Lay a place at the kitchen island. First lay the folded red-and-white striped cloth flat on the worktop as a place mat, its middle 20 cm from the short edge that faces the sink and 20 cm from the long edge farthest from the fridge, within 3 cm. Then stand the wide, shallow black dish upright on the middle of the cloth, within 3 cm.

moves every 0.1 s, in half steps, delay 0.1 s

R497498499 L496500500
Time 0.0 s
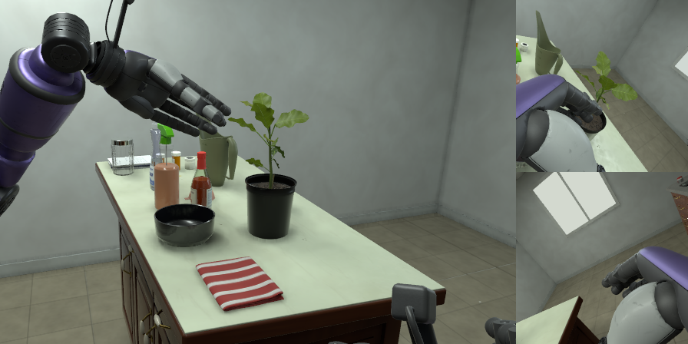C516 R550578351481537591598500520168t526482716i537682718m507683719r478684713l451681680e537643198 L478538495587549495501488401168t526519716i537318718m507317719r478316713l451319680e338590489

L499502498501502502500
L500510496505506507500
L504524494512512513500
L506540493516516519500
L510554494519522527500
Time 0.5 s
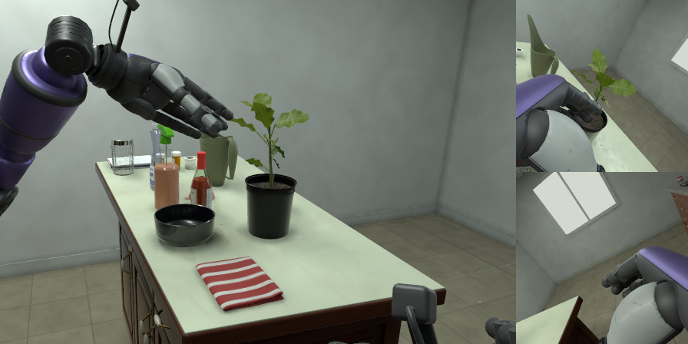C516 R550578351481537591598500520168t526482716i537682718m507683719r478684713l451681680e537643197 L479543494583555493496494400168t526519716i537318718m507317719r478316713l451319680e338590489

L513564490524526531500
L517568489527528534500
L516570487529526534500
L515570485527526534500
L515572485527528534500
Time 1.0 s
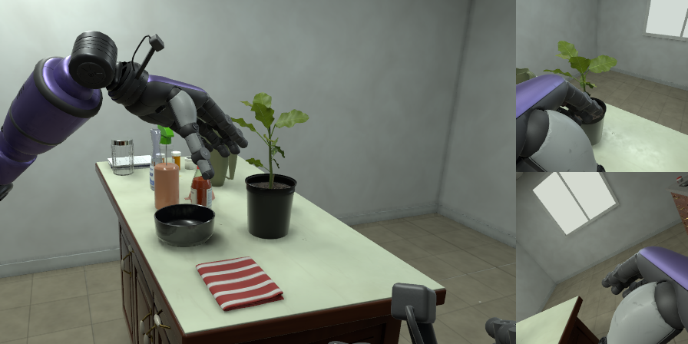C516 R550578351481537591598500520168t526482716i537682718m507683719r478684713l451681680e537643198 L482563491558581491469511406168t526519716i537318718m507317719r478316713l451319680e334586489

L515572485526528533500
L517574482528528532500
L515570483525526529500
L509562485521522526500
L506554489519518520500e506344498
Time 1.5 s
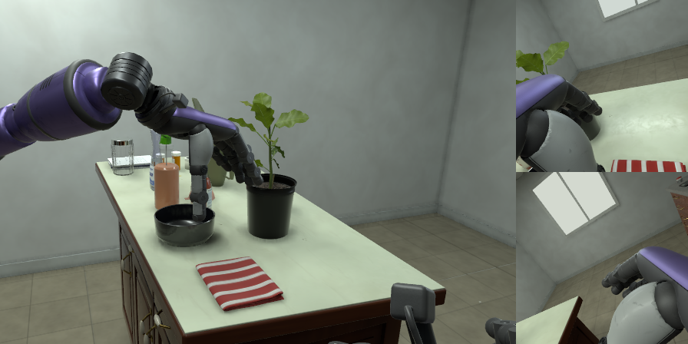C516 R550578351482537591598500520168t526482716i537682718m507683719r478684713l451681680e537643198 L486584488526596501440517422168t526519716i537318718m507317719r478316713l451319680e331563492

L508554488519518520500e522340495
L511558485519520520500e544338491
L513560484519522520500e564346487
L513566484522524521500
L515574483522524523500
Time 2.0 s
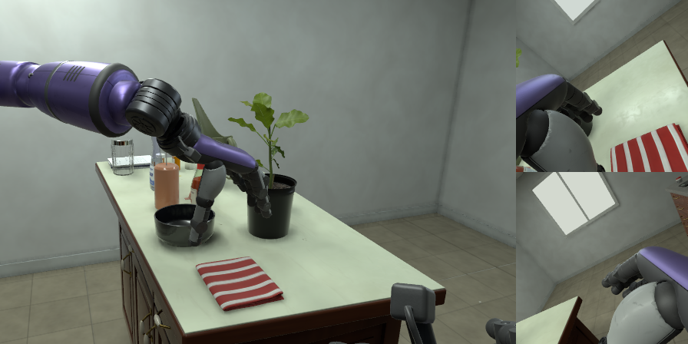C516 R550578351482537591598500520168t526482716i537682718m507683719r478684713l451681680e537643198 L489601486503599517423513438168t526519716i537318718m507317719r478316713l451319680e337525490

L514582481520524522500
L514582481517522521500
L507574486512518514500
L504560490507512506500
L500542494503508501500
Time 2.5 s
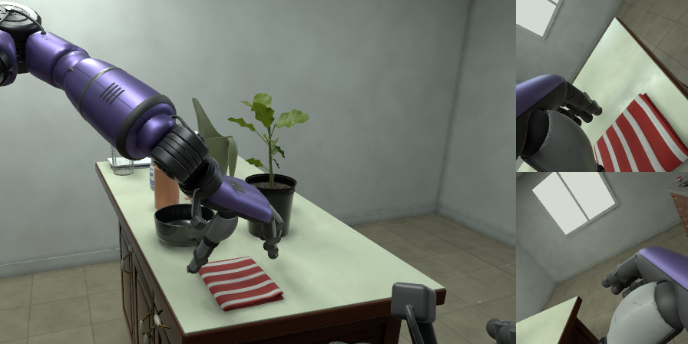C516 R551579351482537591598500520168t526482716i537682718m507683719r478684713l451681680e537643198 L491622484485593535411503455168t526519716i537318718m507317719r478316713l451319680e364501487

L498524496
L498508496
L498500496498500496500
L497498499
hold
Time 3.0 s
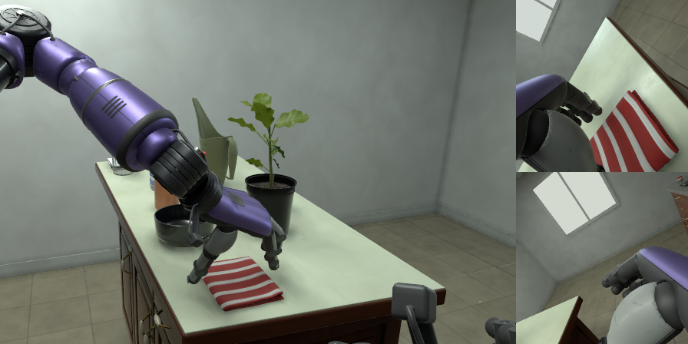C516 R550578352481537591598500520168t526481716i537682718m507683719r478684713l451681680e537643198 L492627483486592536410503457168t526519716i537318718m507317719r478316713l451319680e368502488

hold
hold
L496496500
L494494500
hold
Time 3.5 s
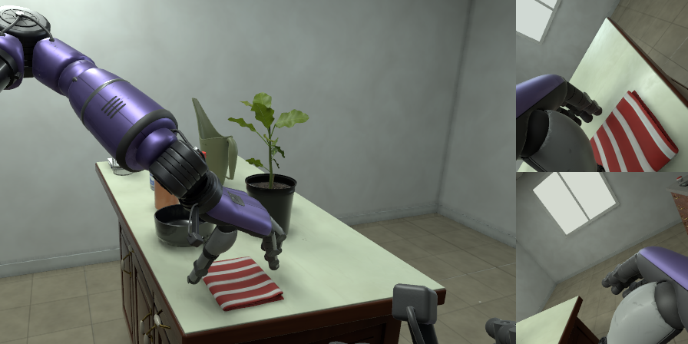C516 R550578351481537591598500520168t526481716i537682718m507683719r478684713l451681680e537643197 L492627483486592536410503457168t526519716i537318718m507317719r478316713l451319680e368503488

hold
hold
hold
hold
L498502501
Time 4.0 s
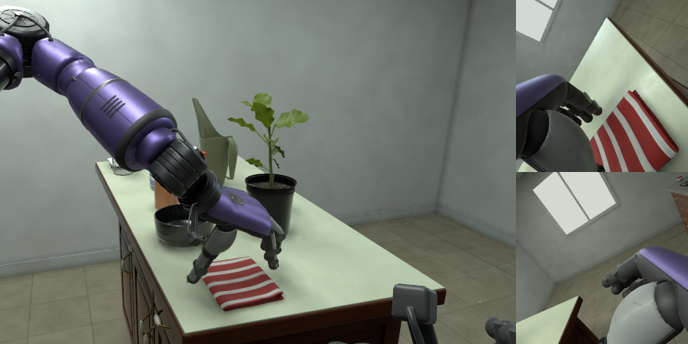C516 R550578351481537591598500520168t526481716i537682718m507683719r478684713l451681680e537643197 L491627483486592536410503457168t526519716i537318718m507317719r478316713l451319680e367503488

L498506501
L498508501
L498508501
L497508499
L497508499
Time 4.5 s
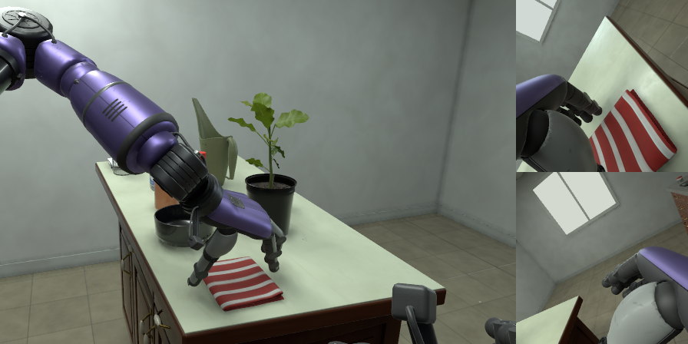C516 R550578351481537591598500520168t526481716i537682718m507683719r478684713l451681680e537643198 L492629484486592536410503457168t526519716i537318718m507317719r478316713l451319680e369503488

L496508500
L496508502
L496508502
L497508499
L497508499
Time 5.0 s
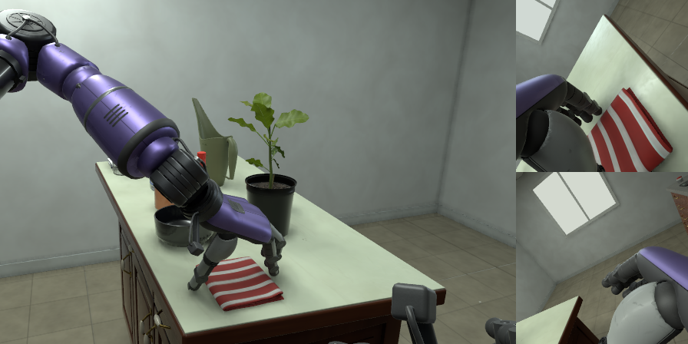C516 R550578351481537591598500520168t526482716i537682718m507683719r478684713l451681680e537643198 L492632484486592536410503457168t526519716i537318718m507317719r478316713l451319680e370504489

L497508499
L496508500
L496508500
L496510500
L497498499
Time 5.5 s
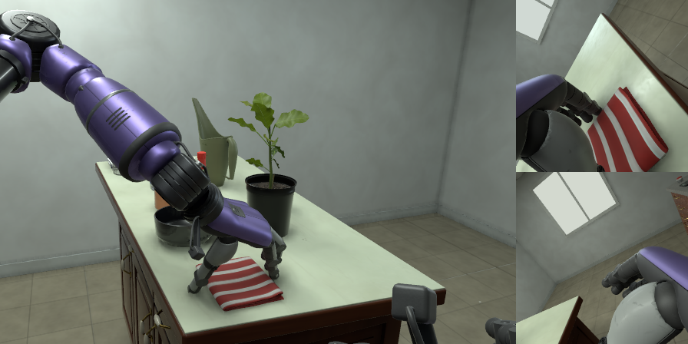C516 R550578351481537591598500520168t526481716i537682718m507683719r478684713l451681680e537643198 L492634483486592536410503457168t525519716i536317718m507317719r478316713l451319680e372505489

Lt502500500
R497498499 L494500500t503500500
L494500500
hold
hold
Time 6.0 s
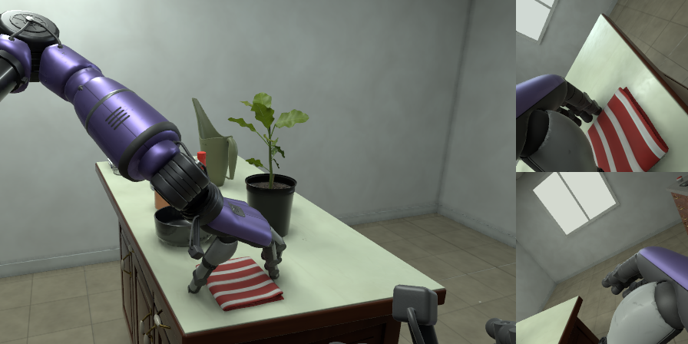C516 R550578351481537591598500520168t526481716i537682718m507683719r478684713l451681680e537643197 L492634483486592535410503457168t526519716i537317718m507317719r478316713l451319680e371505489

L496494502t501488502i500505501m500505500r500505500l500503502
L496490502t500481502i500512501m500512500r500512500l500509505
Li500511501m500512500r500512500
L496496500t500488500i500498500m500512500r500512500l500507504
Lt500501500m500512500r500512500l501509504
Lt501495501i500507501m500499500r500503500l500503502
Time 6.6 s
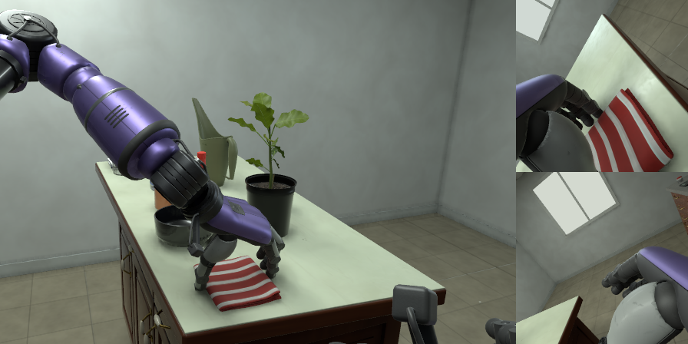C516 R550578351481537591598500520168t526481716i537682718m507683719r478684713l451681680e537643197 L492633483486593535410503457149t526503717i537325719m507330719r478330713l451328685e370505489

Lt501494501
Lt500492501r500497500l500498499
Lm500499500
Lm500501500
L503498503t501493501
L512498508
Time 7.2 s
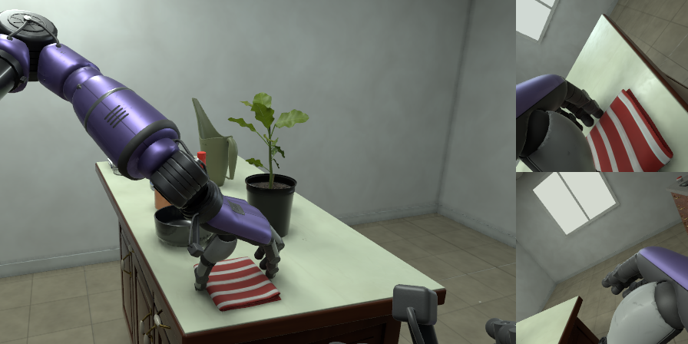C516 R550578351481537591598500520168t526481716i537682718m507683719r478684713l451681680e537643197 L492633483486592535410503457148t525503718i537327719m507330719r478334713l452332686e370505489

L528498515
L548498522
L566498529
L578496537
L583496540t501492501
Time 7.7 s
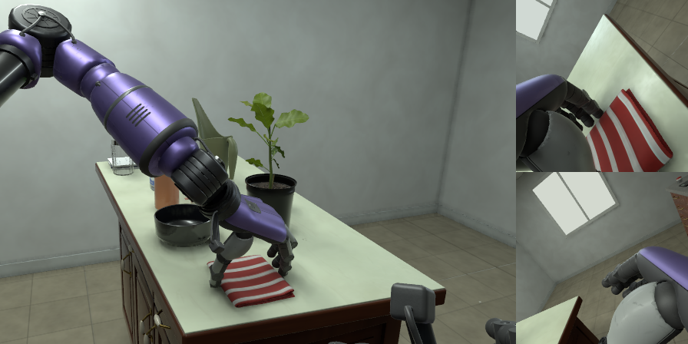C516 R550578351482537591598500520168t526481716i537682718m507683719r478684713l451681680e537643198 L502633488485592535410502457148t526503718i537327719m507331719r478334713l452332686e381501487

L586498541
L586498541t501490501i500506501m500501500
L586498541
L586498541
L586498541
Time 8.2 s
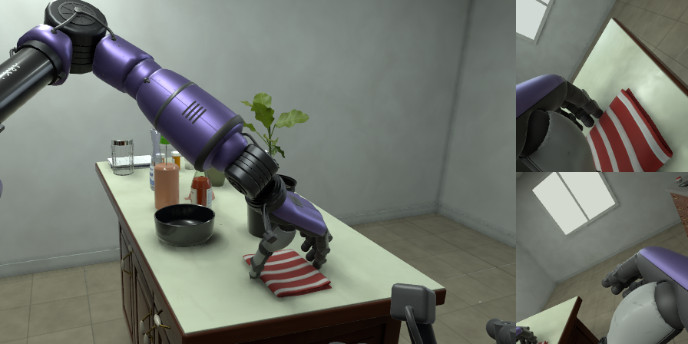C516 R550578351482537591598500520168t526481716i537682718m507683719r478684713l451681680e537643198 L525632500483592535410500457147t526502718i536326719m507331719r478334713l452332686e401498483

L588498540e578544496
L586498541e572560503
L579498539i500508501e572554497
L568500535
L554498527
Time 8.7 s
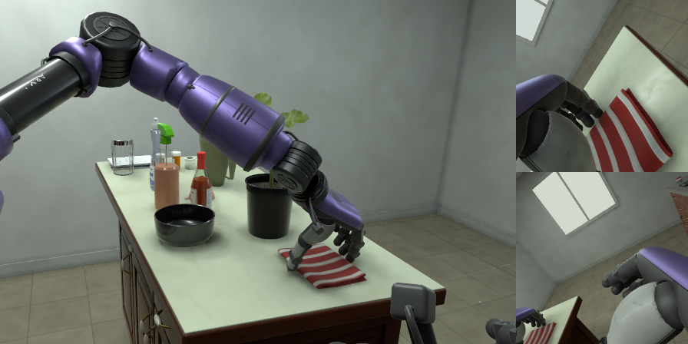C516 R550578351482537591598500520168t526481716i537682718m507683719r478684713l451681680e537643198 L549632511483592534410499456146t526501718i536326719m507332719r478334713l452332686e419505480

L535498518
L517498510
L504498505
Lt500489501i500509502
Lt500487501i500511502m500502500r500502500l500501501
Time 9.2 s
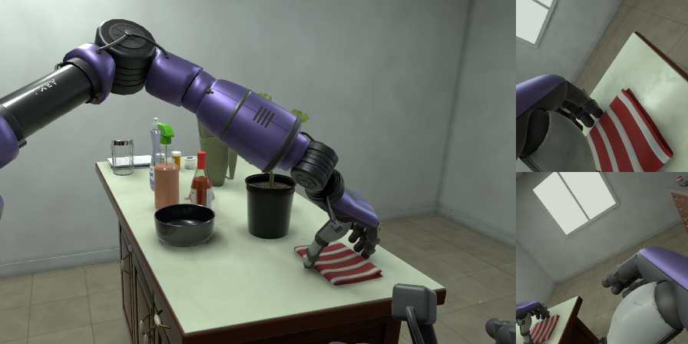C516 R550578351481537591598500520168t526481716i537682718m507683719r478684713l451681680e537643197 L558632515485593535410502457146t526502718i537326718m507332719r478334713l452332686e425507479

hold
Lt501489501i500509501
Lt497500500i500496498m500495498r500497499
L497498499t502519496i500487494m500489496r500485496l499491496
Lt502533489i500467484m500471488r500470490l499478488
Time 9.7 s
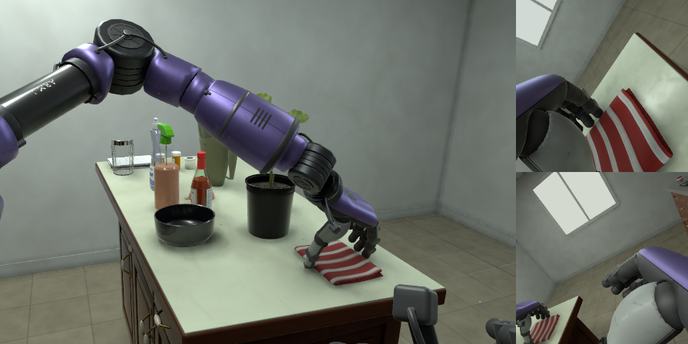C516 R550578351481537591598500520168t526481716i537682718m507683719r478684713l451681680e537643197 L558632515486592536410503457147t525501718i537325718m507331719r478335713l452335688e425507479

Lt503536485i499478488m500466485r500465486l500473484
Lt505522490i500488493r500476489l500473481
Lt498511494i500495497r500487493
Lt498504497i500495497r500495497l499490492
Ll499495496
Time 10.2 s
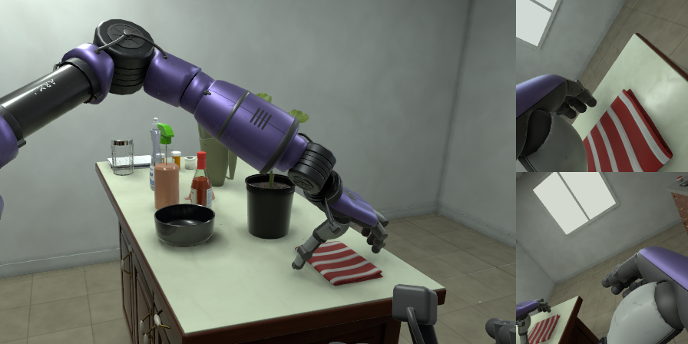C516 R550578351481537591598500520168t526481716i537682718m507683719r478684713l451681680e537643197 L558632515487592536410503457168t529542703i537297703m507293702r478295697l452300666e425507479

L496492500
L496482500
L496464500
L493444499500502500500
L482426499500504500500
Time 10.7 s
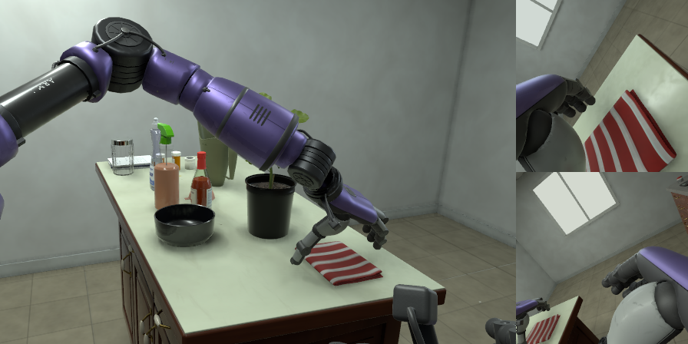C516 R550578351481537591598500520168t526481716i537682718m507683719r478684713l451681680e537643197 L558629515487592536410503457168t526543701i537293701m507293702r478292696l451298664e423506479

L467416498500508500500
L448414500500514500500
L428418499499520503500
L409426500497526503500
L397436501497528503500e386520533
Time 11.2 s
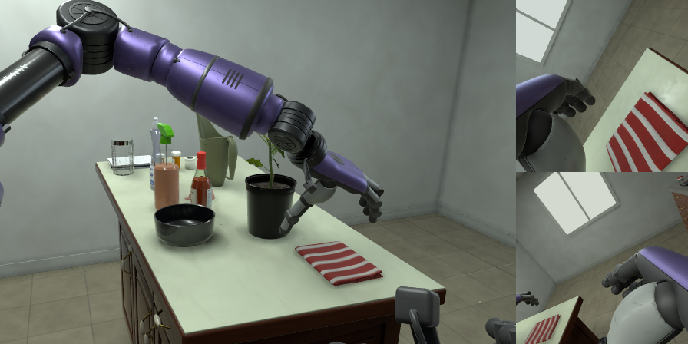C516 R550578351481537591598500521168t526481716i537682718m507683719r478684713l451681680e536643197 L549608515493592538405505469168t526543701i537293701m507293702r478292696l451298664e403498482

L389446502497528503500
L389456504496528506500
L393462509497528508500
L398468514497526508500
L401474517497524508500
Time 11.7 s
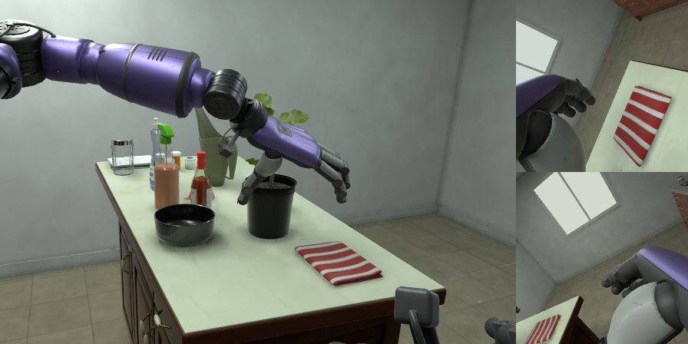C516 R550578351481537591598500521168t526481716i537682718m507683719r478684713l451681680e536643197 L523593514507591540400508500168t526543701i537293701m507293702r478292696l451298664e360511491

L402482518495524509500
L403490522496524510500
L404494528497524510500
L403500533497524510500
L401508538496524510500
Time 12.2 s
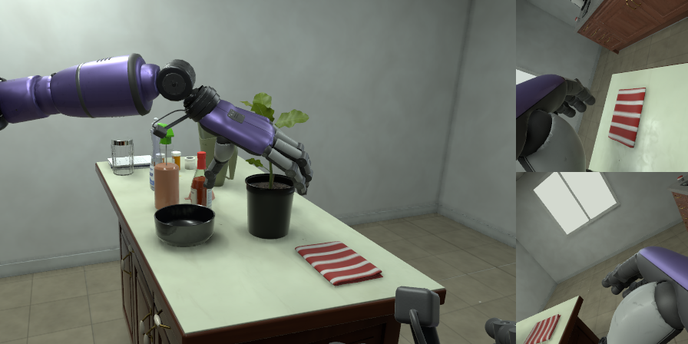C516 R550578351481537591598500521168t526481716i537682718m507683719r478684713l451681680e536643197 L499588518519591537405508529168t526543701i537293701m507293702r478292696l451298664e334545492

L401516543496526510500
L396526551498528512500
L392534559498530512500e492502497
L394540563498532512500
L400544562499530513500
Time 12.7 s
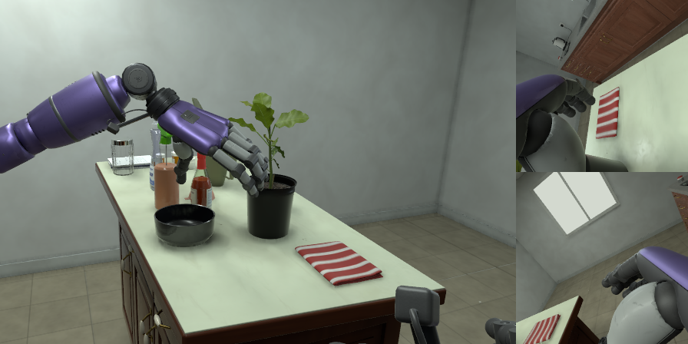C516 R550578351481537591598500521168t526481716i537682718m507683719r478684713l451681680e537643197 L473593531531590530418509556168t526543701i537293701m507293702r478292696l451298664e326578487

L413550557499526513500
L425554548499522513500
L443552534501514513500
L462544522501508513500
L480534510503502512500e507444517
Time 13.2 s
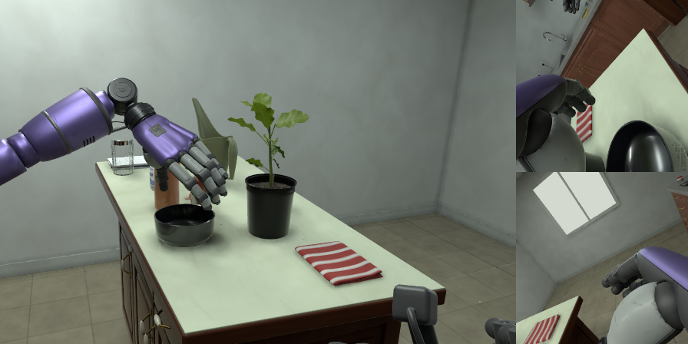C516 R550578351481537591598500520168t526481716i537682718m507683719r478684713l451681680e537643197 L451607544537591520436509576168t526543701i537293701m507293702r478292696l451298664e325585485

L491520504
L495510498
hold
L498498496501500502500
hold
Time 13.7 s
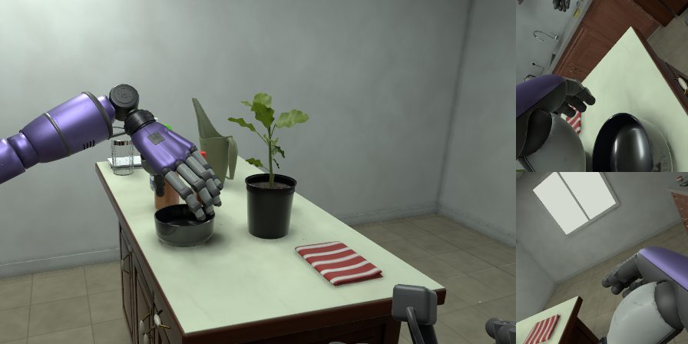C516 R550578351481537591598500520168t526481716i537682718m507683719r478684713l451681680e537643197 L448612546533592521436505577168t526543701i537293701m507293702r478292696l451298664e324583486

hold
L498504496
L499512498t500495502i500504504m500504504r500504504l500508507
L500526500t500489507i500512510m500512510r500512510
L501534502t500488508i500513510m500512510r500512510l499508506
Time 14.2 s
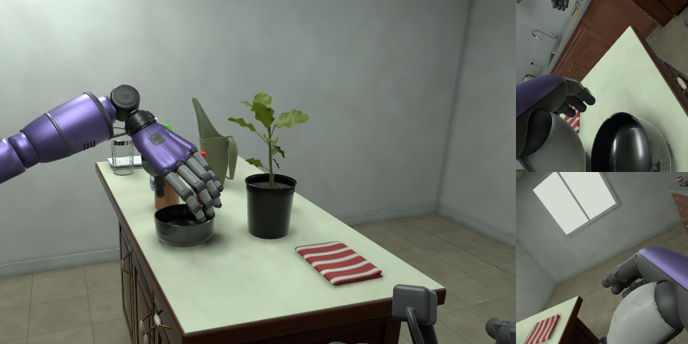C516 R550578351481537591598500520168t526481716i537682718m507683719r478684713l451681680e537643197 L449614546532592521436505577168t526542702i537294702m507294703r478293697l451300666e324583485

L501538502i500507505m500506504r500506504l499505504
L502536499t501497502i500504502m500503502r500503502
L501526497
L499516498t500501499l500499499
Lt500499500
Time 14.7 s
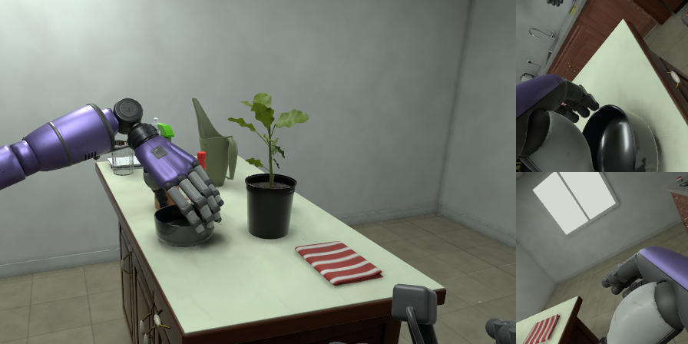C516 R550578351481537591598500520168t526481716i537682718m507683719r478684713l451681680e537643197 L449623547532592521436505577168t526530710i536307712m507305713r478305706l451309674e324586485

hold
hold
Lt500496503i500503503m500505503r500505503l499509506
Lt500489507i500511507m500513506r500512506l500515509
Lt500488506i500513506m500513505r500512505
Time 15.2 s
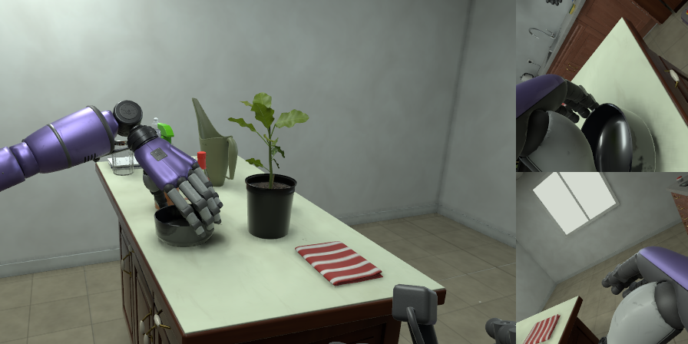C516 R550578351481537591598500520168t526481716i537682718m507683719r478684713l451681680e537643197 L449624548533592521436505577168t526529710i536307712m507307714r478306707l452315678e324586485

Lt500488505i500515505m500512503r500511503l500509505
Lt500497501i500502501m500510501r500510501
Lt501491503i500501501m500502501r500503500l499494497
Lt501478506i500509503m500504501
Lt501466508i500518505m500506501
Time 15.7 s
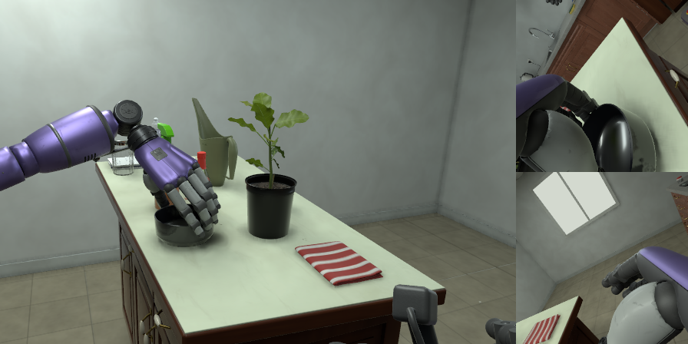C516 R550578351481537591598500520168t526481716i537682718m507683719r478684713l451681680e537643197 L449624547533592521436505577168t526525714i536313716m507320719r478324713l451330685e324586485

Lt501464507i500520505m500509500
Lm500510501
Lt501469506m500512501
Lm500514501
hold
L498496496
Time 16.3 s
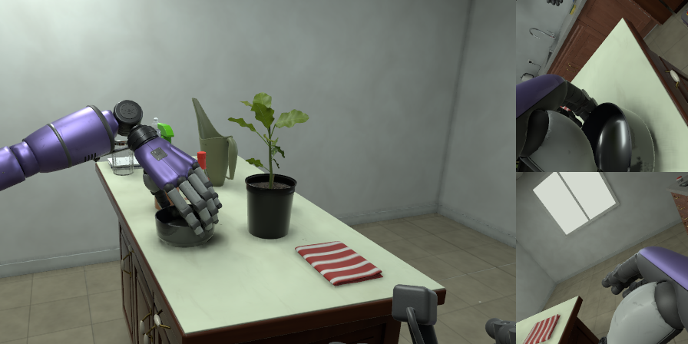C516 R550578351481537591598500520168t526481716i537682718m507683719r478684713l451681680e537643197 L449624547533592520436506577168t526518716i536316717m507318719r478322712l451323682e324586485

L498488496
L498476494
L500462494e511450517
L500456494
L498456494
L498466496
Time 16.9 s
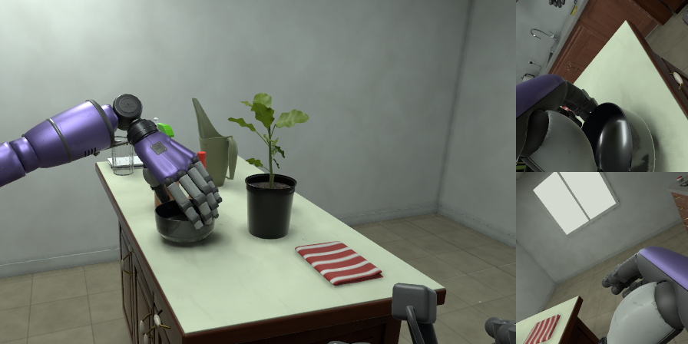C516 R550578351481537591598500520168t526481716i537682718m507683719r478684713l451681680e537643197 L449619547533592521436505577168t527518716i537316717m507318719r478322712l451323682e324584485

L498476496
hold
L498492494t499471505
hold
hold
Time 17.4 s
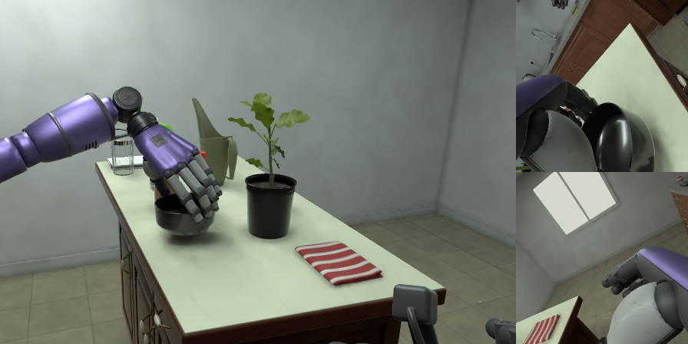C516 R550578351481537591598500520168t526481716i537682718m507683719r478684713l451681680e536643197 L449615548532592521436505577168t527517716i537316717m507318719r478322712l451323682e324582486

hold
hold
L499494492
hold
L499492492
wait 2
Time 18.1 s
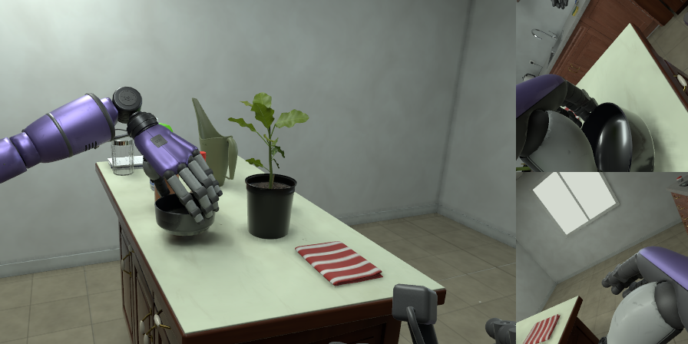C516 R550578351481537591598500520168t526481716i537682718m507683719r478684713l451681680e537643197 L450615547532592521436505577168t527517716i537316717m507318719r478322712l451323682e324582486

Lt499473505i499518505
L501494491
L510492483
L523490471499496498500
L540486456499494498500
L554484441502492499500
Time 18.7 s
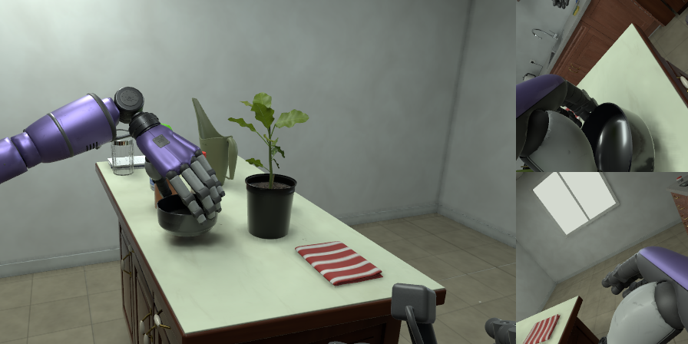C516 R550578352481537591598500520168t526481716i537682718m507683719r478684713l451681680e537643197 L452614545532592521435505576168t527517716i537316717m507318719r478322712l451323682e324582486

L569482431501490497500e510456513
L577482423500490496500e510446515
L579480424500490494500e516432519
L580482426499490492500e521422520
L582482430498490490500
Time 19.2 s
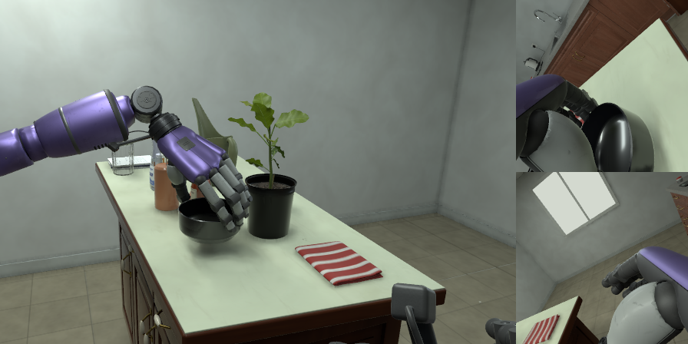C516 R550579351481537591598500520168t526481716i537682718m507683719r478684713l451681680e537643198 L472612529526593525427502568168t527517716i537316717m507318719r478322712l451323682e326574488

L582482436498490490500t498473505
L579486444498492490500t500470506i500516505m500512501e544372519
L578486453500492489500e555370512
L578488458499492487500e563374507
L581486465499492487500e579376502
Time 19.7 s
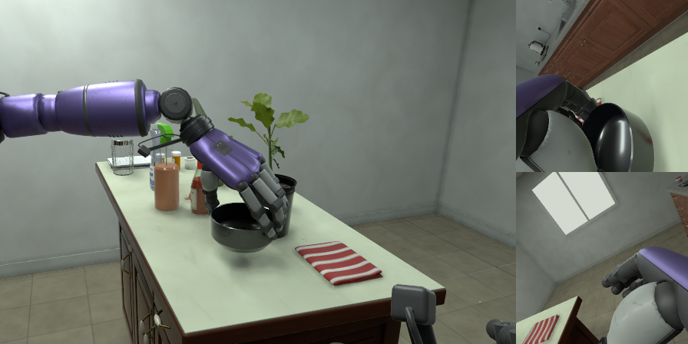C516 R551579351482537591598500520168t526481716i537682718m507683719r478684713l451681680e537643198 L495610514521593528419501558168t527517716i537314717m507317719r478322712l451323682e335544493

L585488470500492489500e595390500
L594492477500490489500
L600494485500490489500
L602494495502490488500
L603496503502490488500
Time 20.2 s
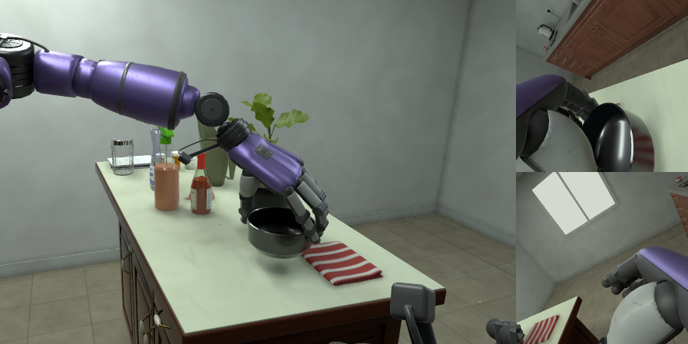C516 R551579351482537591598500520168t526482716i537682718m507683719r478684713l451681680e537643198 L520609509519593530413502549168t527517716i537314717m507317719r478322712l451323682e360514492

L605498509502490488500
L602502512503490490500
L597506515503490490500e628500485
L585512513504492488500e613510486
L565520510504494490500e594524492
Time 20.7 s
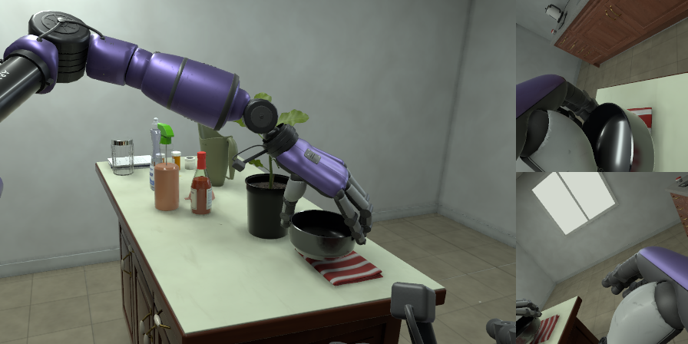C516 R551579351482537591598500520168t526482716i537682718m507683719r478684713l451681680e537643198 L548612513515594532408502539168t527517716i537314717m507317719r478322712l451323682e391504487

L543522506504496490500e572528497
L523522504
L509516501503498492500
L499508498
L498500496
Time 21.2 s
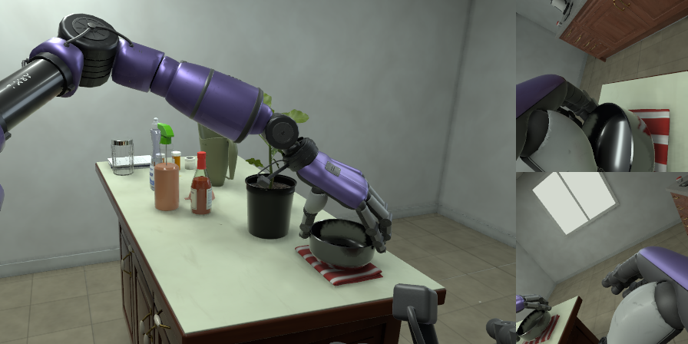C516 R550579351481537591598500520168t526481716i537682718m507683719r478684713l451681680e536643197 L560619515516593533406504535168t527517716i537314717m507317719r478322712l451323682e404505485

L497500499
hold
hold
L496494495500500500500
hold
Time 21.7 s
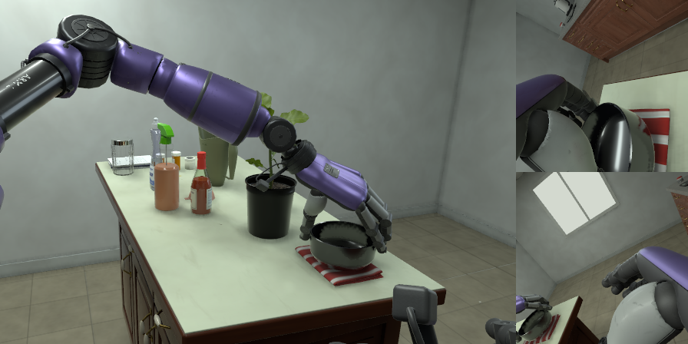C516 R550578351481537591598500520168t526481716i537682718m507683719r478684713l451681680e536643197 L560620515518592533406506535168t527517716i537314717m507317719r478322712l451323682e403506486

hold
hold
hold
L496494495500500500500
L496494495
hold
